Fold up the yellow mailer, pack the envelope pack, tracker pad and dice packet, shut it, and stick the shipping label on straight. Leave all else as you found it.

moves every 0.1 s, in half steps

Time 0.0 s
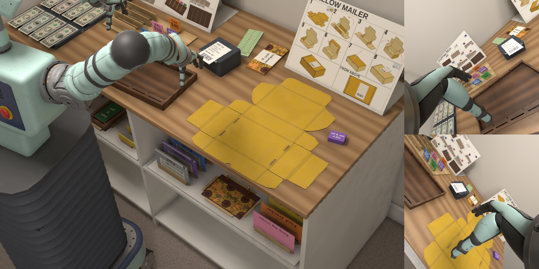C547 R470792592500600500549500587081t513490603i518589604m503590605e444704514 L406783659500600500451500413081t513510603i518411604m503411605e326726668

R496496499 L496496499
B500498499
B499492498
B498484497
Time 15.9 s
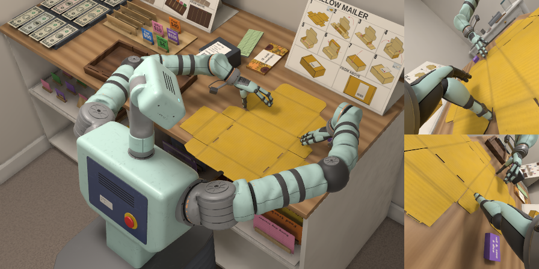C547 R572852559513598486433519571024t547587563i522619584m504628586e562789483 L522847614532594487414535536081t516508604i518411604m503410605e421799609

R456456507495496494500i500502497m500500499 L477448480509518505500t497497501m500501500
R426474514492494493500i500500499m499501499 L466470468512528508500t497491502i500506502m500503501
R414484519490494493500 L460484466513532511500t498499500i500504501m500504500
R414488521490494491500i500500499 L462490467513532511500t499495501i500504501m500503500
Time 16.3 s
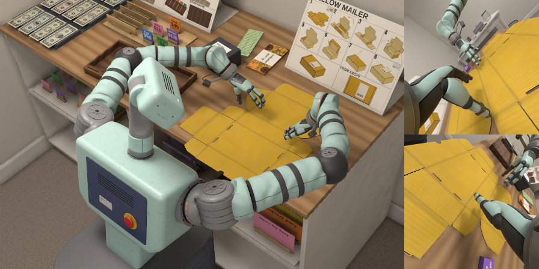C547 R557847562520596481431527567023t547587563i522617586m504629585e561783485 L515841607524597490421525556074t513503605i518417606m503415606e418790611

R414488521490492491500i500503496 L462490467513534511500t499502499i500499500m500500499
R419488518490494493500 L461488464513534511500t500498499i500499499m500505500
R449492509495496496500 L461490464515532511500t500499499i500498499m500505500
R483496501 L461490464515532511500t500498499i500502499m500505500
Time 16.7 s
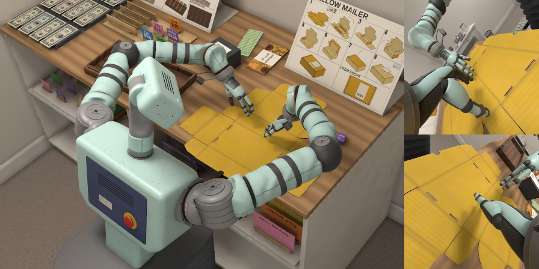C547 R543845566526594477430535563024t547587563i522618585m504629585e558780492 L506840600515599496436512576069t513501605i517420607m503419605e417784611

L462488463515534511500t500497500i500504499m500505500
L463488465513534511500t500494501i500496499m500502500
L461490464513534511500t500498500i500493498m500502500
L461490464515534511500t500496500i500498499m500505500
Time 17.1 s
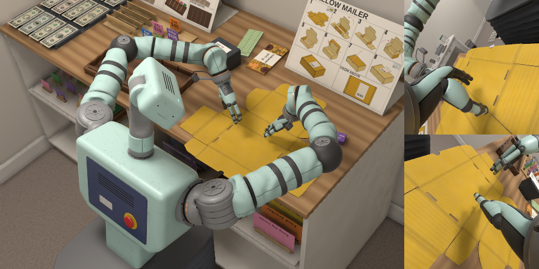C547 R544845566525594477430534563024t547587563i522618585m504629585e558780492 L499838594508600504455501589064t513497605i517418606m503422605e416778611

L461490464515532511500i500508499
L462490463515532511500t500497500i500510500m500505500
L462490463515532511500t500497500i500509499m500505500
L463490463513534511500t500496500i500503500m500505500
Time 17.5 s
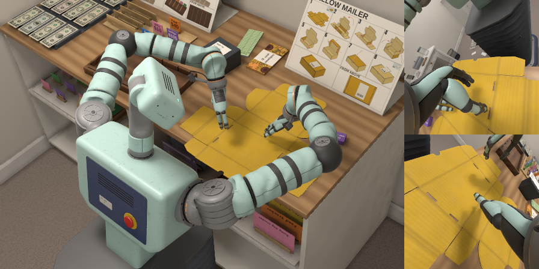C547 R544845566525594477430534563024t547587563i522618585m504629585e558780492 L491836586503599514478487597054t513494605i517427606m504428605e417772610

L467492460514534509500i500504500m500505500
L470496455517532507500t500497500i500505500m500505500
L477498448518532504500t500497500i500504500
L482500444516532501500t500496500i500505500m500503500
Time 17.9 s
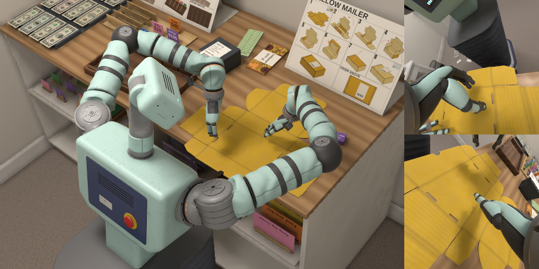C547 R544845566525594477430534563024t547587563i522618585m504629585e558780492 L484836575504596528507472596044t513490605i517433605m504434605e420767608

L487504441517532499500t500496500m500502500
L493506437518532497500t500496500i500503500m500502500
L498508434516532495500t500499500i500502500
L503510432517532493500t500493499i500506499m500503499
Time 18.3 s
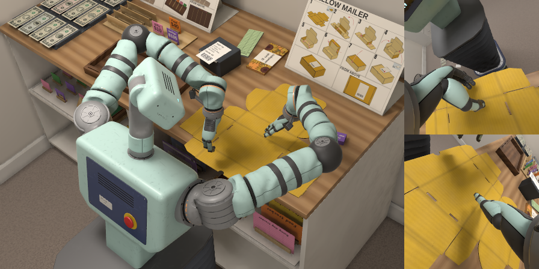C547 R544845566525594477430534563024t547587563i522618585m504629585e558780492 L484837564513592537526461588038t513487605i517436606m504436605e430763604

L503512432518530491500t500499500i500501500m500501500
L503512432518530491500t500494499i500504499m500502499
L503510432516532490500t500499500i500499500m500501500
L500510433515530492500t500497500i500502500e561486446
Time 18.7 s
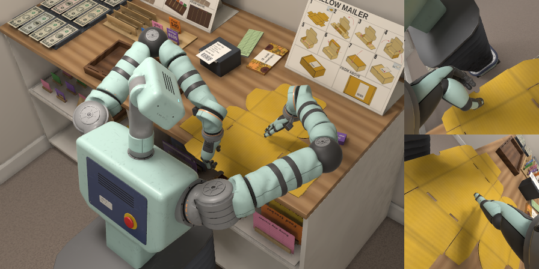C547 R544845565525594477430534563024t547587563i522618585m504629585e558780492 L486840549529585545543447573030t513482604i517440605m504438605e444761595

L500512433517530493500t500500501i500499501m500501501e561484440
L501510437515530492500t500497500i500502500
L499504462508518494500t500501500i501500500
L497502489t500501500
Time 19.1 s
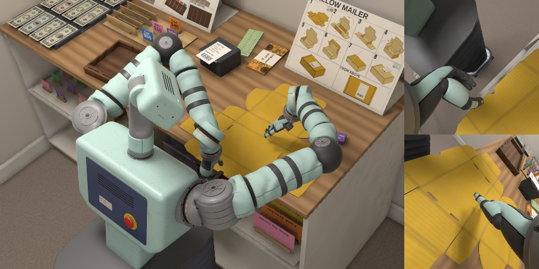C547 R544845565525594477430534563024t547587563i522618585m504629585e558780492 L487843536542578547553437557029t513481605i518440605m504439605e455758583

Li500499500
L497498501500500500500
hold
hold
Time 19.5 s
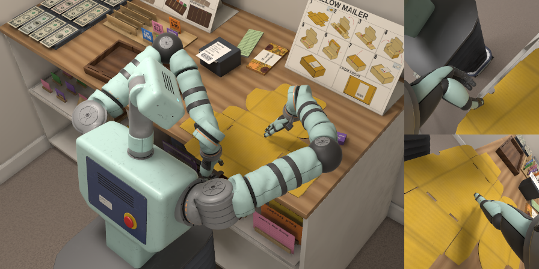C547 R544846565525594477430534563024t547587563i522618585m504629585e558780492 L487843536542578547553437557030t513482605i518440605m504439605e455758583

hold
hold
L497498501
L497498503
R498496499
